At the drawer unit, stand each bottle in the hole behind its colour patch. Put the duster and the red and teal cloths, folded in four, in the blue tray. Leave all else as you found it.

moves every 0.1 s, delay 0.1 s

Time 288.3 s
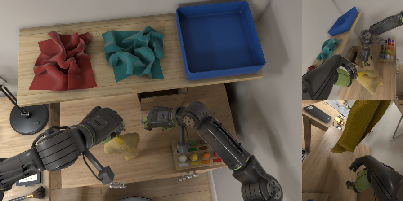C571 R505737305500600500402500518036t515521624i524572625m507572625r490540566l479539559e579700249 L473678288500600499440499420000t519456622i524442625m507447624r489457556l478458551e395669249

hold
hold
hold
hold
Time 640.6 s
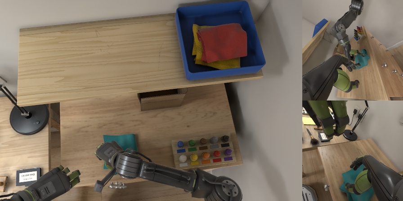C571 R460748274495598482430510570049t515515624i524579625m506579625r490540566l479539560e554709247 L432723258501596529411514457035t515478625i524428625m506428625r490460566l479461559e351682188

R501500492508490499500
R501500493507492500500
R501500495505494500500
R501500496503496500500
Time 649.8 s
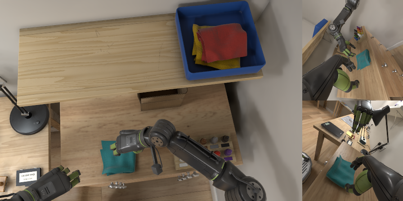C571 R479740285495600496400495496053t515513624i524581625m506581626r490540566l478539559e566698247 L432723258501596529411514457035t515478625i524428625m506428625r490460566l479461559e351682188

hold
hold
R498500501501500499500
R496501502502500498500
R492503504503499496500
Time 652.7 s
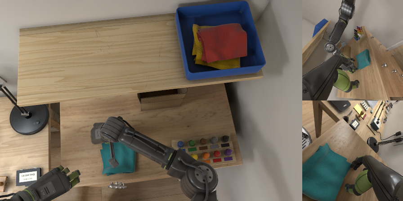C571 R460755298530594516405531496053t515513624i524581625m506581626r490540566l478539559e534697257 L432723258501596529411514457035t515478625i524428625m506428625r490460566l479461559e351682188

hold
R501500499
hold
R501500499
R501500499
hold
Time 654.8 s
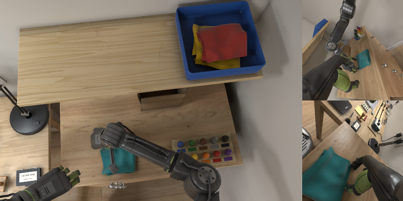C571 R461755294529594516405530496052t515513624i523580626m506581626r490540566l478539559e536698256 L432723258501596529411514457035t515478625i524428625m506428625r490460566l479461559e351682188

R501500497
Ri501502500
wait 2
R501496498
R502493497i501502500
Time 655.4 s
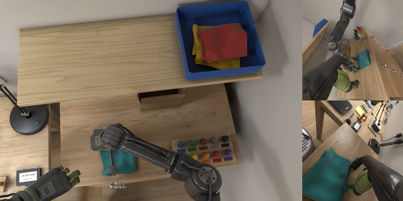C571 R461755293530594516405530496053t515513624i523581626m506581626r490540566l478539559e537698256 L432723258501596529411514457035t515478625i524428625m506428625r490460566l479461559e351682188

R503489497
R503486496i500499500
R505486495498500502500
R507490493497500505500i499498500
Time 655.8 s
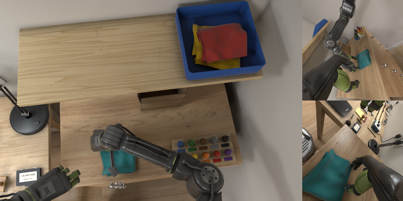C571 R461752292530594516405531496054t515513624i524583626m506581626r490540566l478539559e538697257 L432723258501596529411514457035t515478625i524428625m506428625r490460566l479461559e351682188

R509495492496499507500
R510498491495499507500
R510499491495499508500
R509499491495499508500
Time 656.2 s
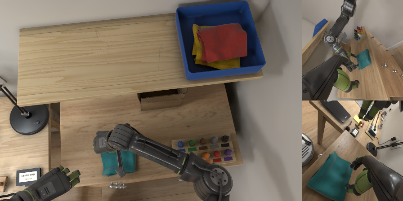C571 R464749288521597511403522493053t515513624i523581626m506581626r490540566l478539559e545698255 L432723258501596529411514457035t515478625i524428625m506428625r490460566l479461559e351682188

R509500491494500508500
R509499492494500508500
R510500491495499507500
R510500491495499507500
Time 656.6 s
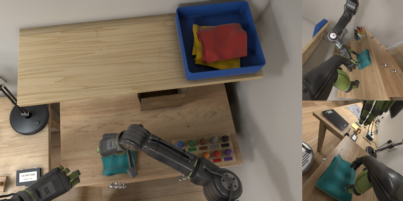C571 R467749284509600503401509491053t515513624i523581626m506581626r490540566l478539559e552701252 L432723258501596529411514457035t515478625i524428625m506428625r490460566l479461559e351682188

R508503492496500507500
R506506494497500505500
R505510495498500503500
R503512496
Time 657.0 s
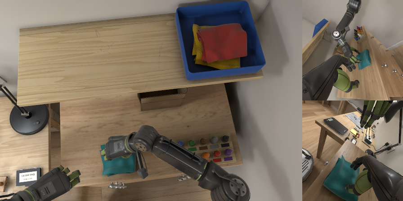C571 R470751281500600497400499491053t515513624i523581626m506581626r490540566l478539559e557704248 L432723258501596529411514457035t515478625i524428625m506428625r490460566l479461559e351682188

R502509497
R501506498
hold
hold
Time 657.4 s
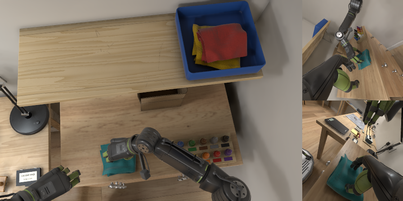C571 R471755280499600496400498491053t515513624i523581626m506581626r490540566l478539559e558706247 L432723258501596529411514457035t515478625i524428625m506428625r490460566l479461559e351682188

hold
hold
R500500499
R500501499
R501502499
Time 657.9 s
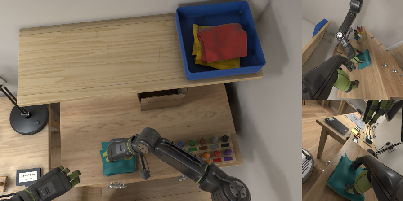C571 R471756280499600496400498491053t515513624i523581626m506581626r490540566l478539559e558706247 L432723258501596529411514457035t515478625i524428625m506428625r490460566l479461559e351682188

R501502499
R501502499
R500502499
R500503499
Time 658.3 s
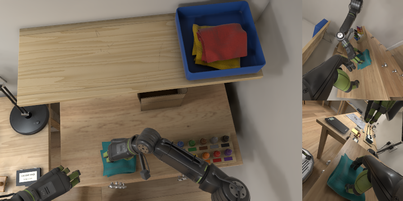C571 R471757280499600496400498491053t515513624i523581626m506581626r490540566l478539559e558707246 L432723258501596529411514457035t515478625i524428625m506428625r490460566l479461559e351682188

R500503498t500500501
R501502498
R501503499m500501500
hold
Ri501501500
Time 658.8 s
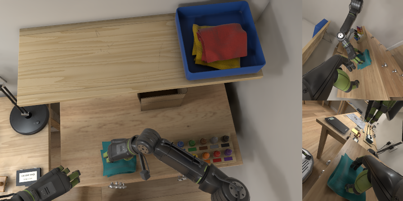C571 R471758280499600496400498491052t515513625i523580626m506580625r490540566l478539559e558707246 L432723258501596529411514457035t515478625i524428625m506428625r490460566l479461559e351682188

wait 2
Rt500505500i500495500m500496501
hold
R501502498i500495500m500495500
Rt500505500i500494500m500494500
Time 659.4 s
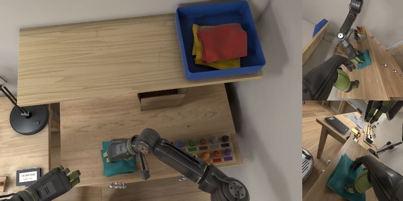C571 R471758280499600497400498491049t515514625i524577626m506578626r490540566l478539559e558707246 L432723258501596529411514457035t515478625i524428625m506428625r490460566l479461559e351682188

Ri500494500m500494500
Rt500505500i500494500m500495500
Rt500506500i500494500m500495500
Rt500507500i500494500m500495500
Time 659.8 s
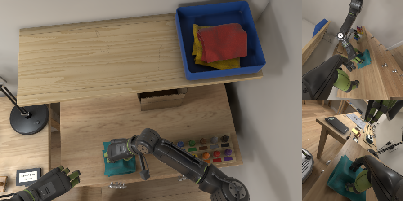C571 R471758280499600497400498491040t515516625i524571626m506572625r490540566l478539559e558707246 L432723258501596529411514457035t515478625i524428625m506428625r490460566l479461559e351682188

R501503499i500493500m500495500
Rt500507499i500493499m500495500
Rt500508499i500493499m500495500
Rt500508499i500493499m500495500
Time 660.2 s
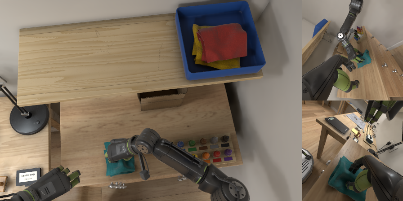C571 R471758280499600496400498491029t515521625i524564626m506565625r490540566l478539559e558707246 L432723258501596529411514457035t515478625i524428625m506428625r490460566l479461559e351682188

R502502499m500495500
Rt501506500i499495500m500495500
Rt501506500i499495500m500495500
Rt500507500i500495500m500495500
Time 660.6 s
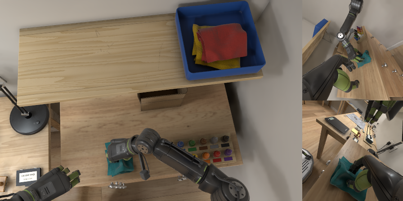C571 R471758280499600496400498491018t515526625i524558625m506560625r490540566l478539559e558707246 L432723258501596529411514457035t515478625i524428625m506428625r490460566l479461559e351682188

Rt500508499i500494499m500495500
Rt500503499i500493499m500495500
Ri499493499m500494500
Ri499493499m500499500
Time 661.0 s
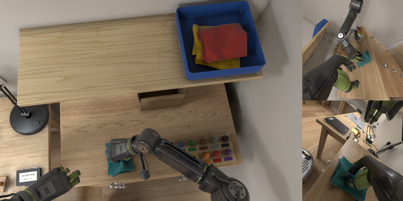C571 R471757280498600497400498491011t514528625i525554626m507555626r490540566l478539559e558707246 L432723258501596529411514457035t515478625i524428625m506428625r490460566l479461559e351682188

Rt501508499i499497499m499498499
Rt501513498i498496499m499496498r500500498l501500499
Rt502517496i498496498m499494497r500500497l501500497
R502503499r500500497
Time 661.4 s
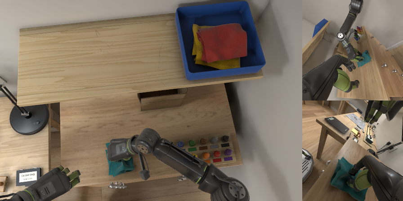C571 R471757280498600496400498491009t514528625i524550625m506553625r490540565l479539559e558707246 L432723258501596529411514457035t515478625i524428625m506428625r490460566l479461559e351682188

Rr500500497l501500497
Ri498493498r500500497
Rr500500497l500500498
Rr500500497l500500498
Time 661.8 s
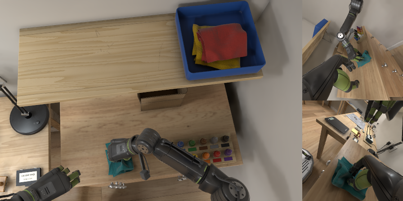C571 R471757280498600496400498491006t514530625i524551626m506552625r490540561l479539555e558707246 L432723258501596529411514457035t515478625i524428625m506428625r490460566l479461559e351682188

Rl500501498
Rr500501498l500501498
hold
Rr500501498l500501499
R501502498l500501499
Rr499501499
Rl500501499
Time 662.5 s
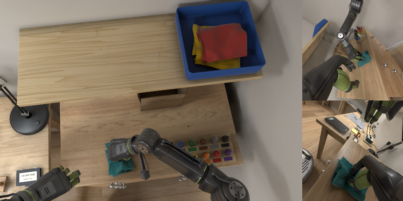C571 R471757280499600496400498491005t514531625i523550626m506552625r490541557l478541551e558707246 L432723258501596529411514457035t515478625i524428625m506428625r490460566l479461559e351682188

Rr500502499
R502503499
hold
hold
Rr499500500
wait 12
Rt502516496i498493497m500494498
R501502499
R501500499
